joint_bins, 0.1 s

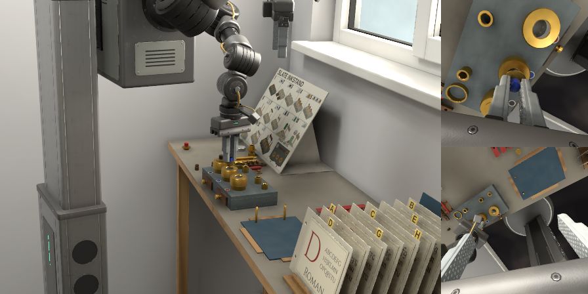R joints 143 15 -125 132 -43 27 -132, 380 -136 457, 0 0 -100, -45 -89 0, 110. L joints 77 8 -115 109 -68 -20 -73, 371 76 113, 0 0 -100, -99 -12 0, 13. Torso joints 896. Base. Camera -502 -1456 701, 46 84 -30, 88 -47 3

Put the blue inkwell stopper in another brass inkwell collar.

128 128 128 128 128 128 128 255 127 128 128 127 129 128 127 18 128 128 128 128
